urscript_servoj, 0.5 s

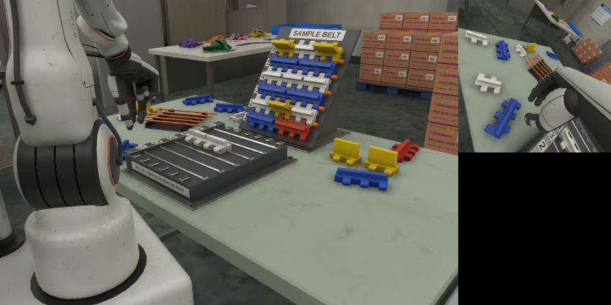R joints -65 -2 125 -32 26 28, 298 470 98, 2 -1 -100, 64 77 0, 29, tips 21 41 177, 33 92 178, 9 91 178, -14 57 93, -30 55 84. Torso joints 406. Base. Camera -9 -544 402, 48 80 -37, 85 -53 -3
servoj([-1.1350, -0.0357, 2.1851, -0.5661, 0.4610, 0.4963])
rq_move(201)
set_thumb([0.021, 0.041, 0.177])
set_index([0.033, 0.092, 0.178])
set_middle([0.009, 0.091, 0.178])
set_ring([-0.014, 0.057, 0.093])
set_little([-0.030, 0.055, 0.084])
set_torso([0.406])
set_base([0.000, 0.000, 0.0000])

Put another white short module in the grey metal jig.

servoj([-1.2288, 0.1281, 2.0396, -0.1227, 0.3723, -0.0721])
rq_move(202)
set_index([0.033, 0.091, 0.178])
set_little([-0.030, 0.056, 0.084])
